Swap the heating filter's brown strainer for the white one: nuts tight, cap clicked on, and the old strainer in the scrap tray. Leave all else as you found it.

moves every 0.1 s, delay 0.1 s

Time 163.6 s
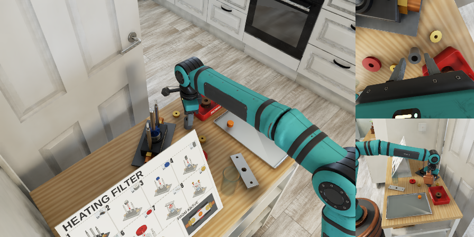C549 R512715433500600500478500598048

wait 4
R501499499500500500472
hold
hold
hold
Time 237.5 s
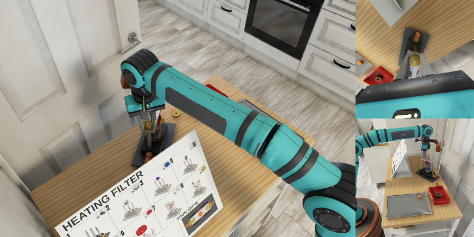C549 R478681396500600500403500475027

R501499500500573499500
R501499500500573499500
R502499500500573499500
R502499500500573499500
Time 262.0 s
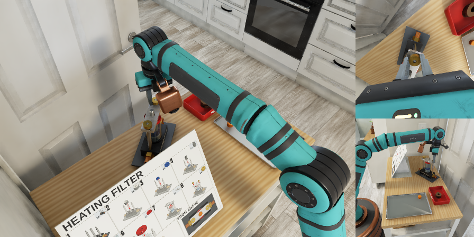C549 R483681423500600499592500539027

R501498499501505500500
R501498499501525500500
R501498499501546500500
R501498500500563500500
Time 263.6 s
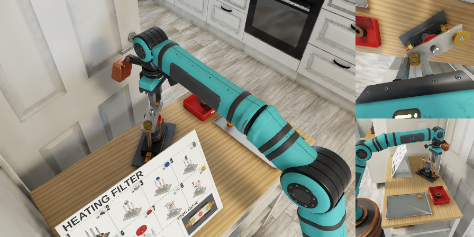C549 R483681423500600500449500414027

R501498500500571500500
R501498500500572499500
R501498500500572499500
R501498500500572499500
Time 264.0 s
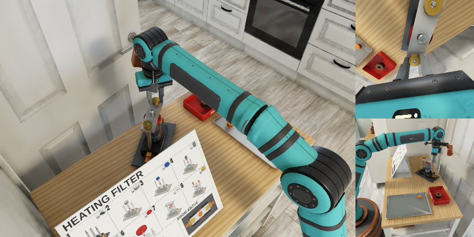C549 R483681423500600500403500477027

R501498500500572499500
R502498500500572499500
R502498500500572499500
R502498500500572499500
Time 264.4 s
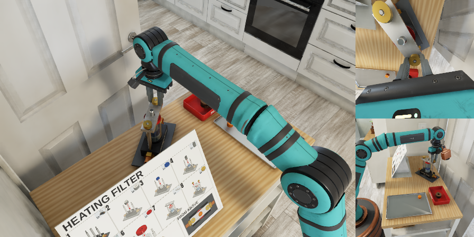C549 R483681423500600500416500554027

R502498500500572499500
R502498500500572499500
R501498500500572499500
R501498500500570499500
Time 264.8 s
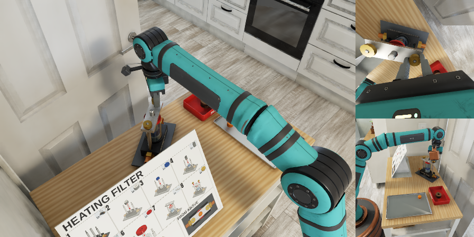C549 R483681423500600500481500598027

R501498500499553500500
R502498500499532500511
hold
hold
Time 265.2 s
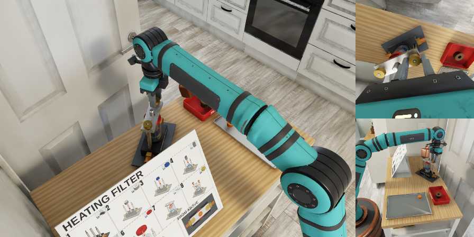C549 R483681423500600500537500593038

R501499499
R501499499500498500500
R501499499500481500500
R501499499500459500500
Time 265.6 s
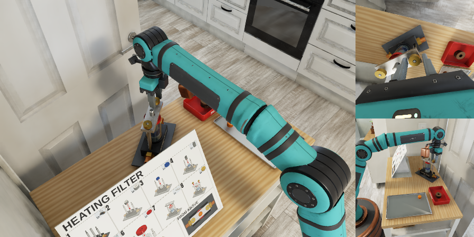C549 R483681423500600500537500593038

R502498499500440500500
R502498499500431500500
R502498500500428500500
R501498500500427501500
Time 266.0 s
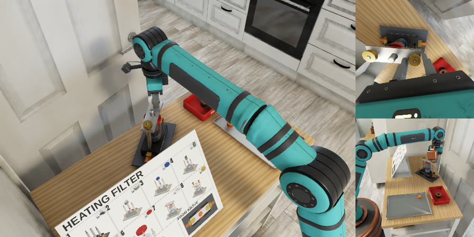C549 R483681423501600499475501597038

R501499500500427501500
R501499499500427501500
R502498499501427501500
R501498499501427501500
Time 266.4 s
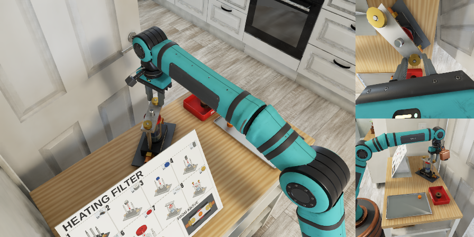C549 R483681423501600499412501548038

R502498500500427501500
R502499500500428500500
R502499500500428500500
R501499499500427501500
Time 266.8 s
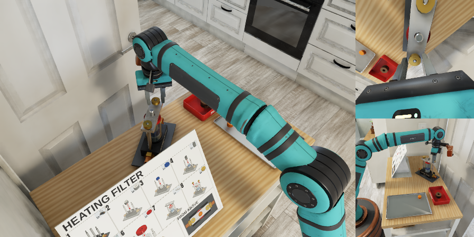C549 R483681423501600500405500469038

R501498499500427501500
R501498499500427501500
R502498500500427500500
R502498500500427500500
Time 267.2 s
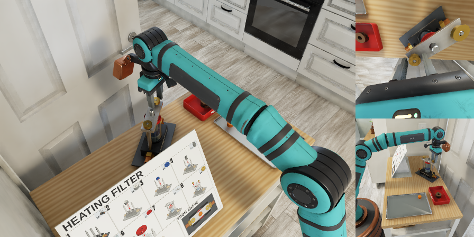C549 R483681423500600500457500410038

R502499500499427500500
R501499500499428500500
R501499499499428500500
R501498499500428500500
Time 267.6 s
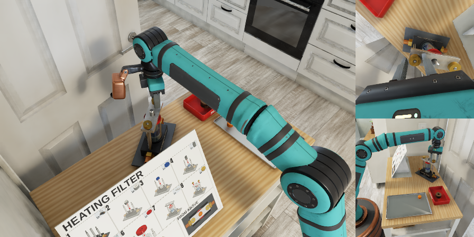C549 R483681423500600500537500407038

R501498499500435500500
R502498500500446500500
R502499500499465500500
R502499500499481500500
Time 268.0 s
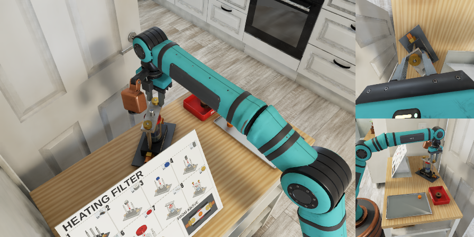C549 R483681423500600500588500453038

hold
hold
hold
hold
R501498499500500500462
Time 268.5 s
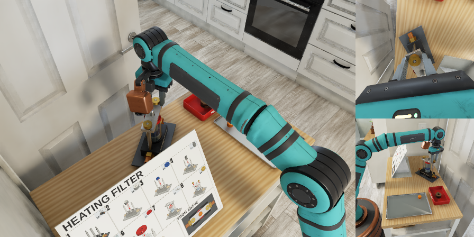C549 R483681423500600500593500463038

hold
hold
hold
R501498499500509500500
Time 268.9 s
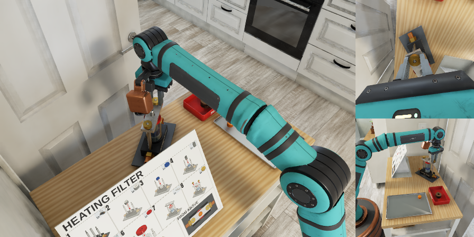C549 R483681423500600500593500463027

R501499499500530500500
R501499499500551500500
R501499499501566500500
R501499499501571500500
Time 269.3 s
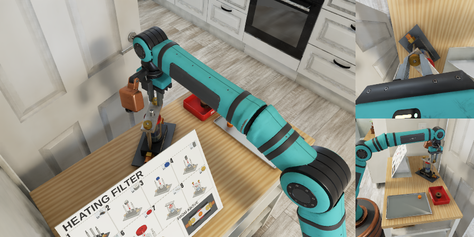C549 R483681423500600500575500434027

R501499500501573500500
R501499500500573500500
R501499500500573500500
R501499500501573500500
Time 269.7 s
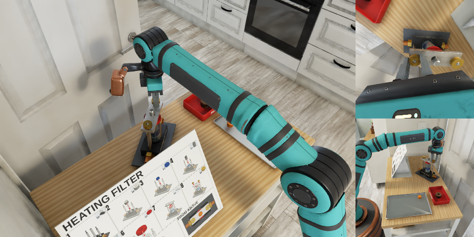C549 R483681423500600500514500401027

R501499500500573500500
R501499500500573499500
R501499500500573499500
R501499500500573499500
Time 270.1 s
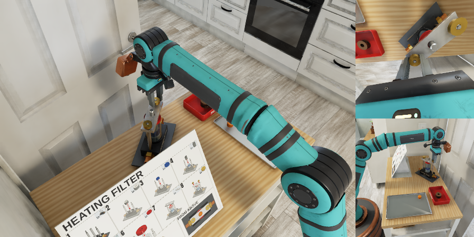C549 R483681423500600500430500429027

R501499500500573499500
R501499500500573499500
R501499500500573499500
R501499500500573499500
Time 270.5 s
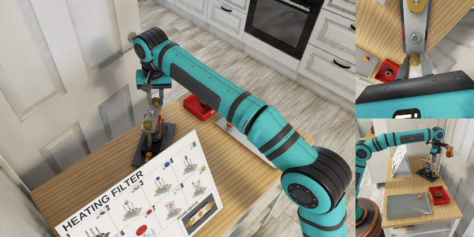C549 R483681423499600500400499502027

R502499500500573499500
R502499500500573499500
R502499500500573499500
R502499500500573499500
